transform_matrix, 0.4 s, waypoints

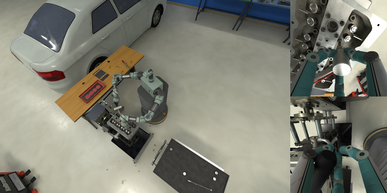R 546 -204 920, 25 1 -97, -93 30 -23, 11, tips 0 -20 149, 9 5 147, -9 4 146. L 647 192 976, 20 5 -98, 30 95 10, 15, tips 0 21 146, 11 -6 145, -13 -5 145. Base. Camera 616 779 2515, -25 -43 -87, -78 62 -9
right matrix: -0.287 -0.926 0.246 0.546 -0.955 0.297 0.006 -0.204 -0.078 -0.234 -0.969 0.920; gripper: 0.011; thumb: 0.000 -0.020 0.149; index: 0.009 0.005 0.147; middle: -0.009 0.004 0.146
left matrix: -0.935 0.296 0.196 0.647 0.311 0.949 0.046 0.192 -0.172 0.104 -0.980 0.976; gripper: 0.015; thumb: 0.000 0.021 0.146; index: 0.011 -0.006 0.145; middle: -0.013 -0.005 0.145
base: 0.000 0.000 0.000

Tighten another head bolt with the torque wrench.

right matrix: -0.477 -0.847 0.236 0.456 -0.872 0.490 -0.003 -0.166 -0.113 -0.207 -0.972 0.905; gripper: 0.000; thumb: -0.001 0.006 0.139; index: 0.009 0.005 0.146; middle: -0.009 0.005 0.147
left matrix: -0.849 0.492 0.192 0.647 0.508 0.861 0.039 0.193 -0.146 0.130 -0.981 0.976; gripper: 0.026; thumb: 0.001 -0.014 0.122; index: -0.017 0.023 0.113; middle: 0.015 0.012 0.122
